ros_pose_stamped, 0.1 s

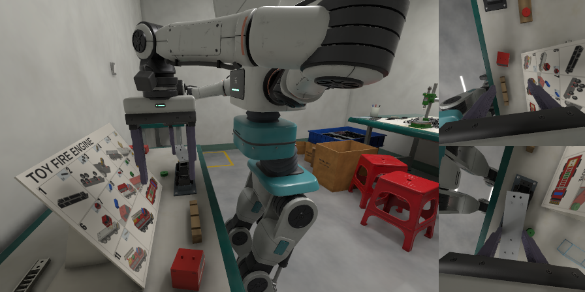R 359 -98 113, -1 0 -100, 98 20 -1, 55. L 380 331 202, 0 1 -100, 100 1 0, 90. Base. Camera 339 745 395, -16 -94 -30, -98 17 -1
right_pose: {position: {x: 0.3594, y: -0.0980, z: 0.1131}, orientation: {x: -0.633, y: -0.774, z: 0.003, w: 0.001}}
right_gripper: {position: 0.0548}
left_pose: {position: {x: 0.3802, y: 0.3305, z: 0.2021}, orientation: {x: -0.705, y: -0.709, z: -0.001, w: 0.003}}
left_gripper: {position: 0.0897}
base: {forward: 0.0000, left: 0.0000, turn_left: 0.000}

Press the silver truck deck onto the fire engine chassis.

right_pose: {position: {x: 0.3551, y: -0.0738, z: 0.0981}, orientation: {x: -0.695, y: -0.719, z: -0.001, w: 0.000}}
right_gripper: {position: 0.0451}
left_pose: {position: {x: 0.3800, y: 0.3304, z: 0.2019}, orientation: {x: -0.705, y: -0.709, z: 0.000, w: 0.002}}
